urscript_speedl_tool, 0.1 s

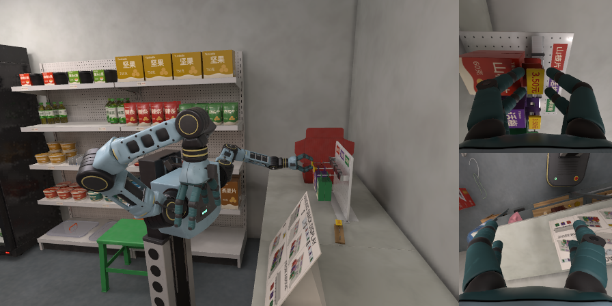R -87 304 619, 0 100 0, 42 0 91, 112, tips 19 -66 131, 19 66 131, -19 66 131, -19 -66 131. L 474 485 1578, 98 -3 -19, -3 -100 1, 32, tips 19 24 131, 19 -24 131, -19 -24 131, -19 24 131. Base. Camera 701, -1 25 97, 100 4 0

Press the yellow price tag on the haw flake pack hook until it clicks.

speedl(in_tool([0.000, 0.000, 0.000, 0.00, 0.00, 0.00]), a=5) # right
rq_move(0) # right
set_thumb([0.000, 0.000, 0.000]) # right
set_index([0.000, 0.000, 0.000]) # right
set_middle([0.000, 0.000, 0.000]) # right
set_ring([0.000, 0.000, 0.000]) # right
speedl(in_tool([0.000, 0.000, 0.000, 0.00, 0.00, 0.00]), a=5) # left
rq_move(231) # left
set_thumb([0.000, -0.034, 0.000]) # left
set_index([0.000, 0.034, 0.000]) # left
set_middle([0.000, 0.028, 0.000]) # left
set_ring([0.000, -0.029, 0.000]) # left
set_base([0.000, 0.000, 0.00])
